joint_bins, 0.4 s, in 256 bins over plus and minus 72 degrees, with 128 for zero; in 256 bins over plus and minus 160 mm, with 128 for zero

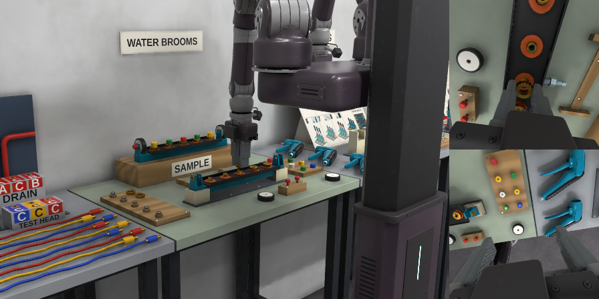R joints 28 30 15 111 0 24 -28, 377 -357 1076, 0 0 -100, 0 -100 0, 94. L joints -31 47 46 72 -1 13 123, 383 -7 890, 1 0 -100, 100 0 1, 25. Torso joints 882. Base. Camera -739 1107 1298, 71 -66 -23, -68 -73 0

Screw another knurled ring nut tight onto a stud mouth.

128 128 128 128 128 128 128 255 128 130 128 126 128 127 128 0 128 128 128 128
